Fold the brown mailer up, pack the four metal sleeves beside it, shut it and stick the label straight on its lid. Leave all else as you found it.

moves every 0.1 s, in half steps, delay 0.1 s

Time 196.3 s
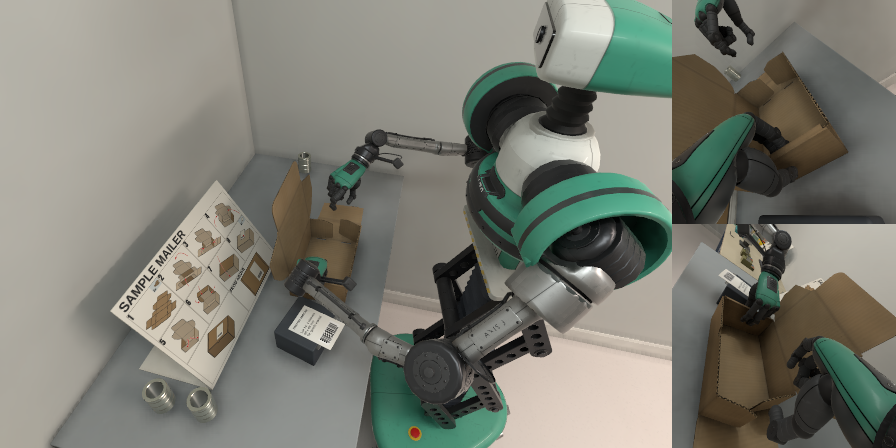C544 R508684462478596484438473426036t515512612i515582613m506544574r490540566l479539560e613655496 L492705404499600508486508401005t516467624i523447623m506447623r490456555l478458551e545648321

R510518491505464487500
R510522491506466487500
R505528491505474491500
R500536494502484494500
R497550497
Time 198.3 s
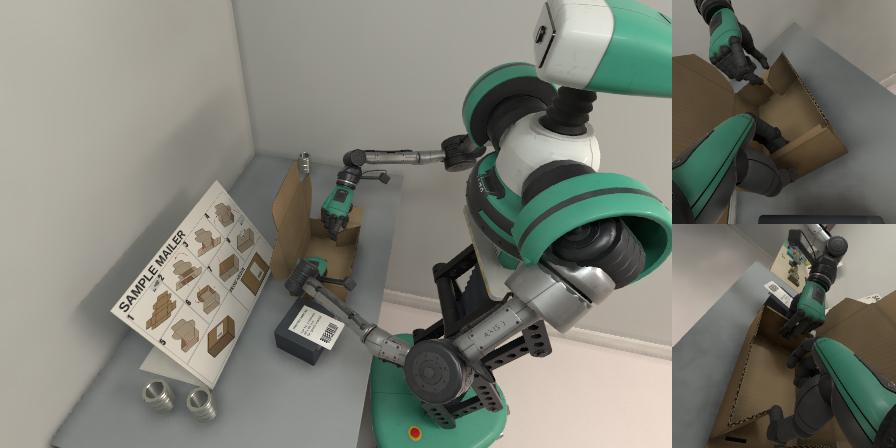C544 R506695446493598484460483410036t515512612i515582613m506544574r490540566l479539560e596658494 L491705404499600508486508401005t516467624i523447623m506447623r490456555l478458551e545648321

R486500561500522506500
R484504573501530511500t500500501
R482504576502536513500
R484504577502538513500
R486506578502536513500
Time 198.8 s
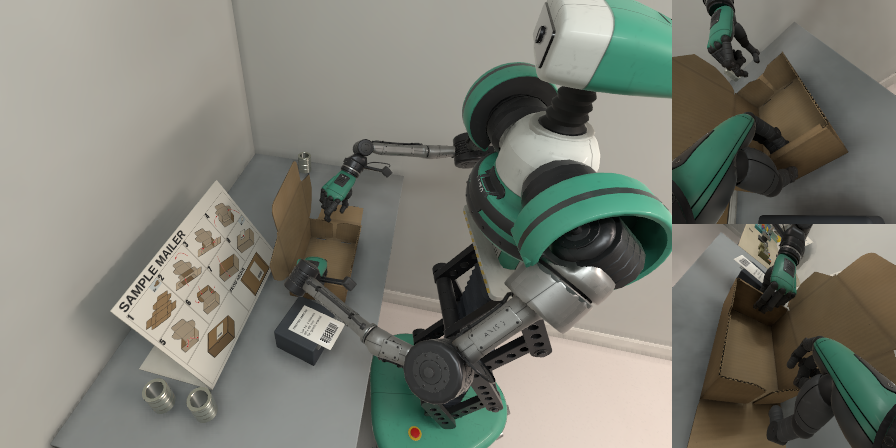C544 R503694464481597488441479422036t515512612i515582613m506544574r490540566l479539560e604656496 L491705404499600508486508401005t516467624i523447623m506447623r490456555l478458551e545648320

R488508578502536511500
R490508583502536511500e539506479
R497510590502534511500
R507516589503524510500
R516524582502514505500
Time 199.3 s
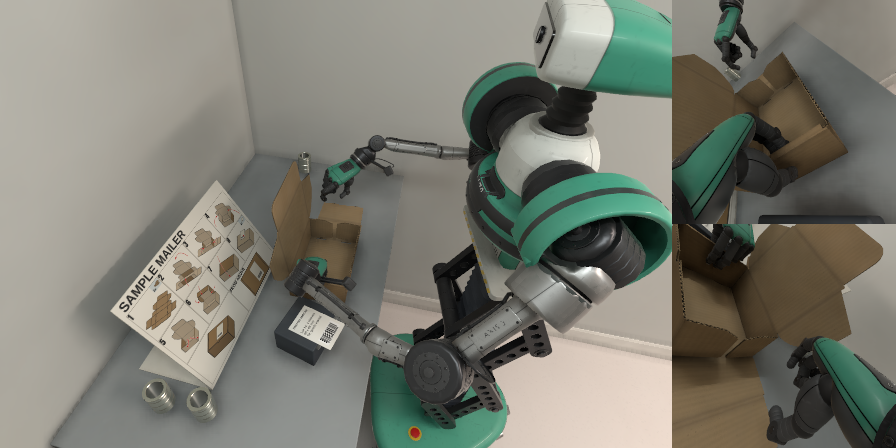C544 R502696487468595498422472444036t515512612i515582613m506544574r490540566l479539560e615657493 L491705404499600508486508401005t516467624i523447623m506447623r490456555l478458551e545648321

R521550568
R520574551500502500500
R511576529
R501562509
R498536499
